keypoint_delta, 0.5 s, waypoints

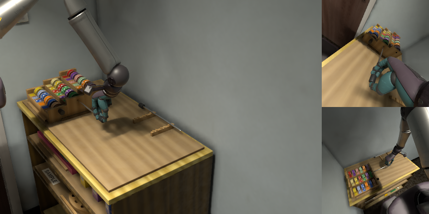R -225 699 1253, 0 100 0, -61 0 79, 20, tips 14 26 124, 24 61 126, 6 61 125, -10 43 56, -21 39 54. Base. Camera 784, 0 46 89, 100 0 0

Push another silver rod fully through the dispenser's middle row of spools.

R421500603490499512509499488t503516496i498492497m500496498r500500500l501500500 B500500500
